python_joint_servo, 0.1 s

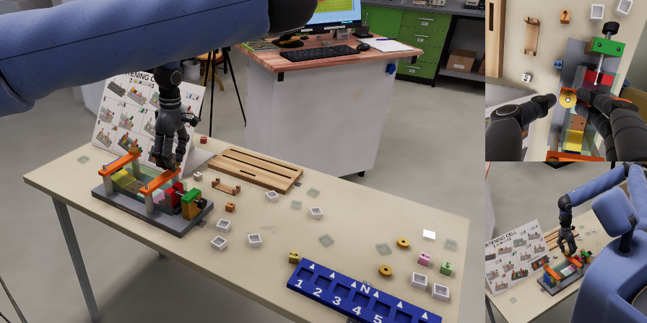R joints 107 45 -119 122 -70 3 -22, 626 -244 139, -3 1 -100, -99 -10 3, 32, tips 0 -28 177, 15 26 178, -15 27 178. Torso joints 786. Base. Camera -103 -864 727, 75 40 -53, 48 -88 2
arm.servo_j([1.867, 0.789, -2.074, 2.125, -1.225, 0.056, -0.386])
arm.gripper.move(0.032)
arm.move_thumb(0.000, -0.028, 0.177)
arm.move_index(0.015, 0.026, 0.178)
arm.move_middle(-0.015, 0.027, 0.178)
torso.move(0.786)
base.move(0.000, 0.000, 0.000)

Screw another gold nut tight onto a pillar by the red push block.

arm.servo_j([1.884, 0.772, -2.097, 2.126, -1.217, 0.060, -0.790])
arm.move_thumb(0.000, -0.027, 0.176)
arm.move_middle(-0.015, 0.026, 0.178)
torso.move(0.785)
